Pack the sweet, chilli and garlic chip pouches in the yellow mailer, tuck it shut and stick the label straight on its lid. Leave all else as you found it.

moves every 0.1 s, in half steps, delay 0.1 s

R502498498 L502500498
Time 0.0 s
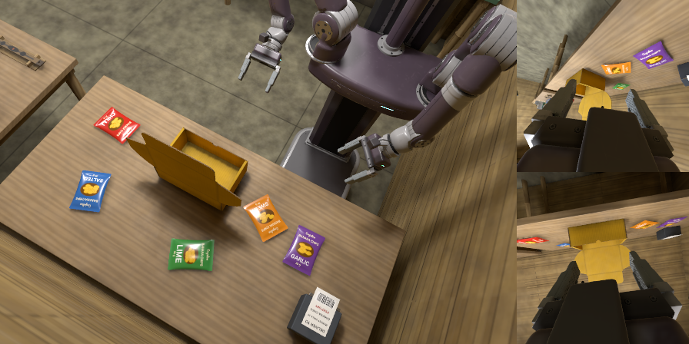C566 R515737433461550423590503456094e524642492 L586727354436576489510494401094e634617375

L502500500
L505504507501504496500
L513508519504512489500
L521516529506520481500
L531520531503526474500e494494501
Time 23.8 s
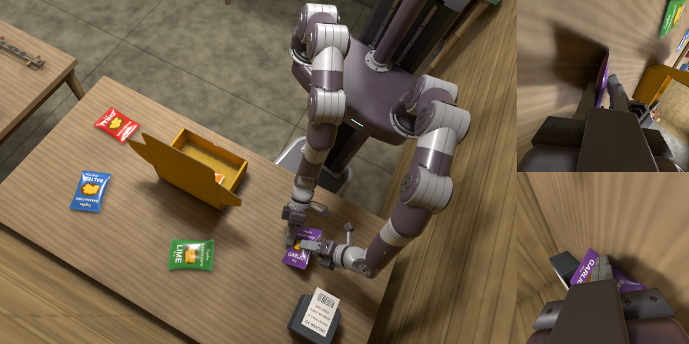C566 R549775303485567427513574566000e558671369 L561766299440574530433433533025e607663313

L499498504498500500495
hold
L500498502500500500495
hold
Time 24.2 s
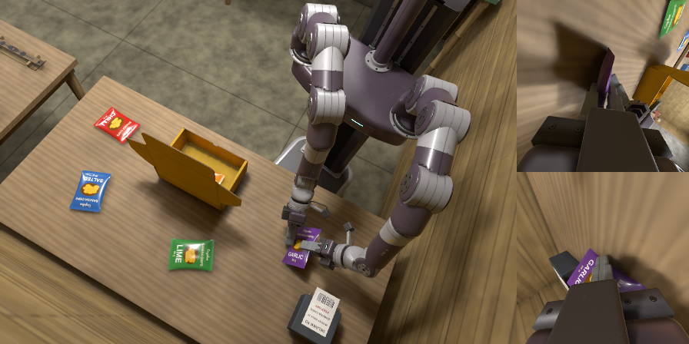C566 R549775303485567427513574566000e558671369 L561766299440574530433433533018e607663313

L502498502500500500495
hold
L499498504500500500495
hold
R499496504 L500496502
L500496502500500500505
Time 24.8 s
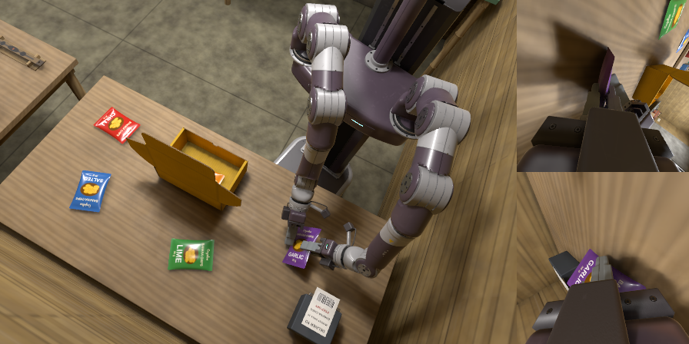C566 R549775303485567427513574566000e558671369 L561766299440574530434433533016e607663313

R497496504 L500496502
R497496504 L500496502
R492492509 L500492502
R484484517 L500488502
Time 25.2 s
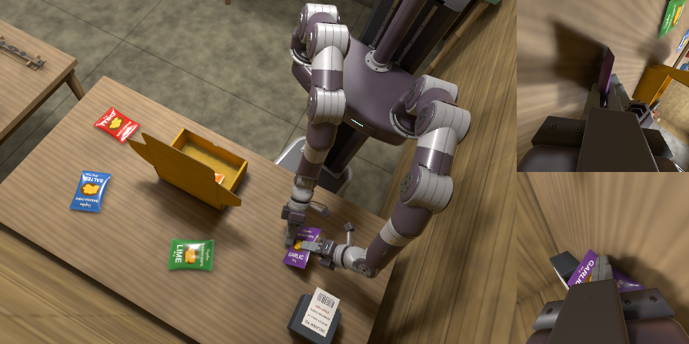C566 R549774303485567427513574566000e558670369 L561765299440574530433433533015e607663313

R474472527 L499480504
R466462536 L499468504
R462460539 L500452502
R462462537 L500438502
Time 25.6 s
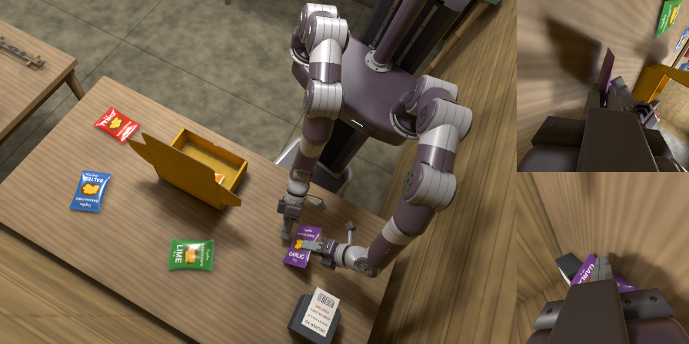C566 R544769308485567427513574566000e554664371 L561761299440574530433433533015e607659314

R472470529 L500446502
L499470504
R497496505
hold
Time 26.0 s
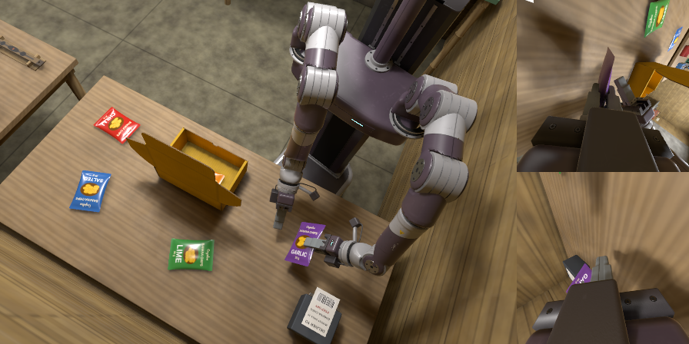C566 R539764314485567427513574566000e549658374 L561752299440574530433433533015e608651315

hold
R497488514 L504486511500484502500e509484514
R496478528 L508474520500468502500e515464527
R494468542 L513464529500454502500
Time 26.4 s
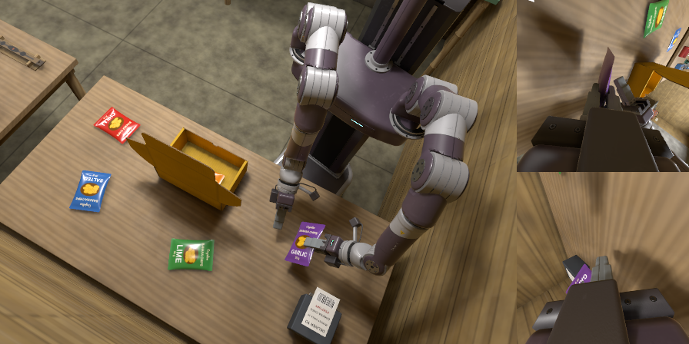C566 R538764314485567427513574566000e549657374 L561752299440574529433433532015e608650316

R493462547 L514458533500446502500
R492462551 L517458536499442504500
R492462549 L517458536499440504500
R492464549 L520458535500440502500
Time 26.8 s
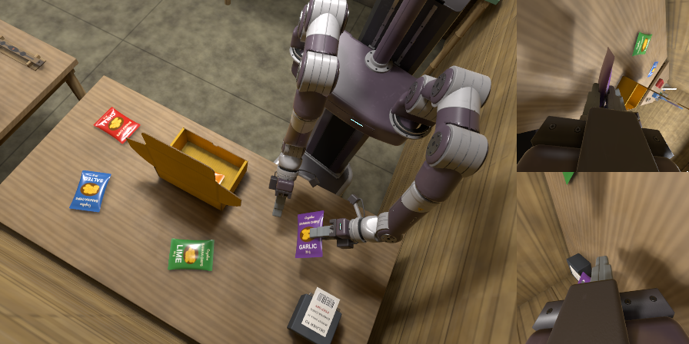C566 R537756323485567427513574566000e547649378 L564743305431572503428431504015e612638327

R492462549e488462520 L520458535500440502500
R492462549e486462520 L520458533497440504500e502460590
R491464547 L520458531497442504500e500464592
R492470539 L519464528500452502500
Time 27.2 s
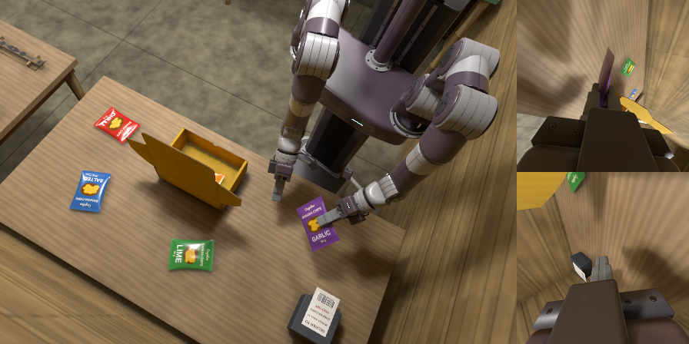C566 R535748333485567427513574566000e545641382 L568735312435571472434429474015e613628343

R496476530 L516472522500462502500
R499488516 L510486512500478502500
R499494506e499496506 Le493494505
hold
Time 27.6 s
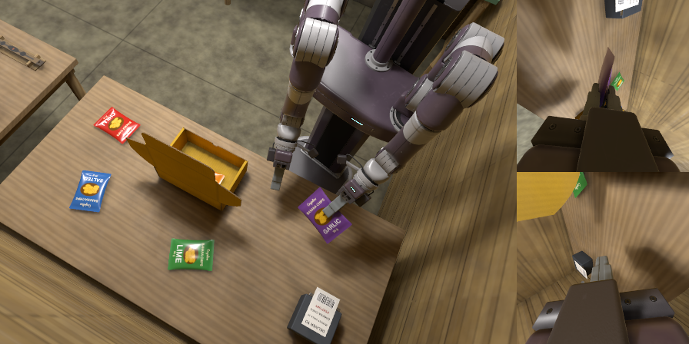C566 R534744340485567427513574566000e544636386 L571730317443570456444428458015e612623356

hold
hold
B501495501
B502485502
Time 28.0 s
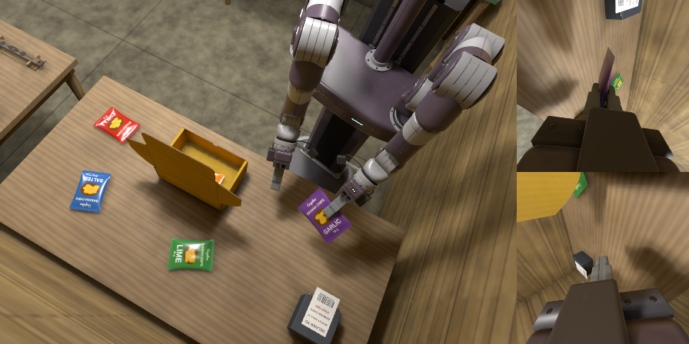C566 R534744340485567427513574566000e544636386 L571730317444570455445428458015e612623355

B503473503
B505463504
B507454506
B508446507
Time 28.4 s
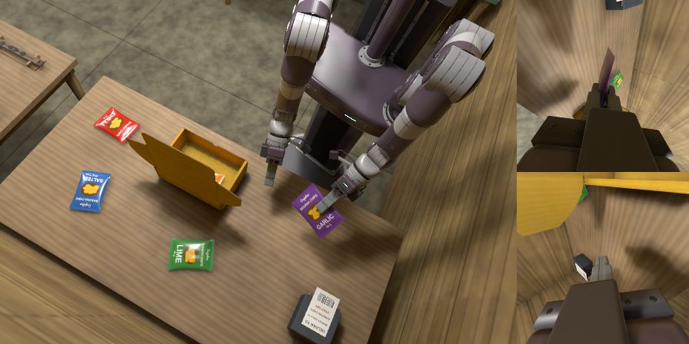C566 R527744344486567427512574566000e535636391 L564730322444569455445428457015e604623360

B508439507
B509434508
B510432508
B510431509
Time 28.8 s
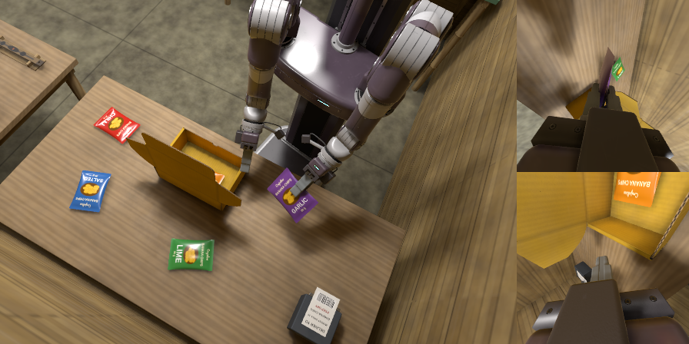C566 R507744355487567427511574566000e515636402 L545730334445569454446428456015e584623373

B510432508
B510434508
B509439507
B508445507
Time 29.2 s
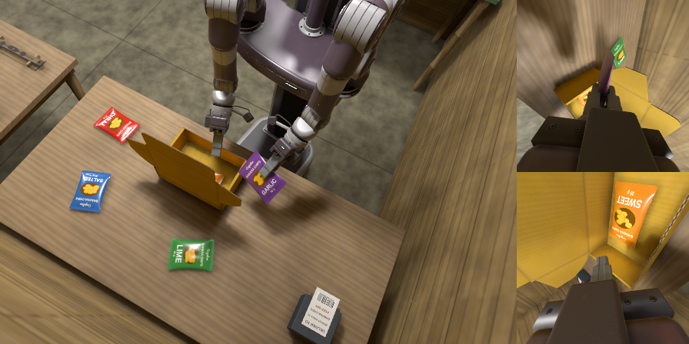C566 R484744368489567427509574566000e491636415 L522730347446569452447428455015e561623387

B506453506
R506498499500500500500 B505462505
R506498499 B504472503
B503483502
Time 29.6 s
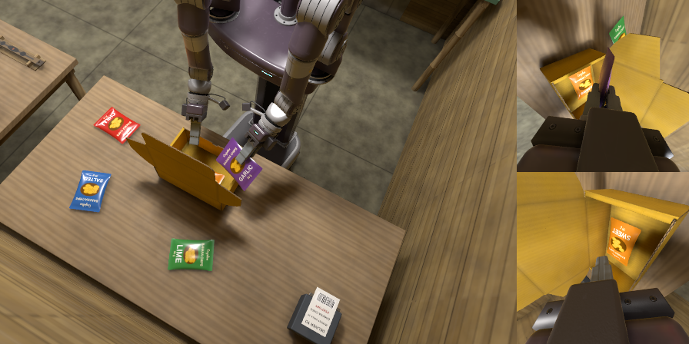C566 R467744377491567426508574566000e474636424 L506730357447570451448428454015e544623397

hold
hold
hold
hold
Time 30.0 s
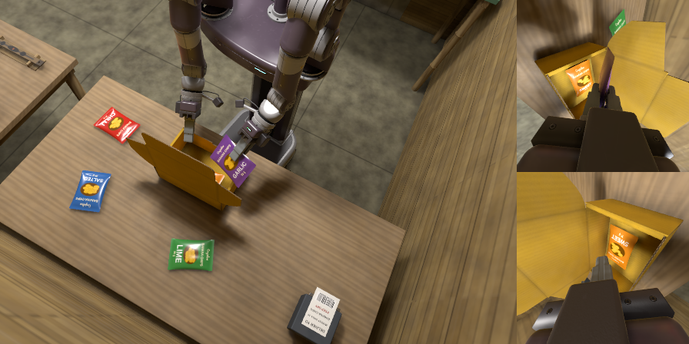C566 R464744378491567426508574567000e470636425 L502730358447570451448428454015e540623399

hold
hold
hold
hold
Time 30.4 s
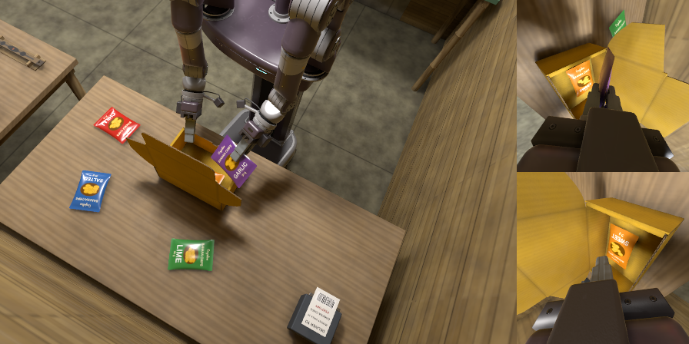C566 R464744378491567426508574567000e470636425 L503730358447569451448428454015e540623399

R474502515500502498500 L491500502502496498500
R443506527501504496500 L481504504503492496500e477500504
R416510540501506494500e457504510 L468506506505490497500e464500499
R405516546503506495500e410510533 L462506507505488497500e460500504
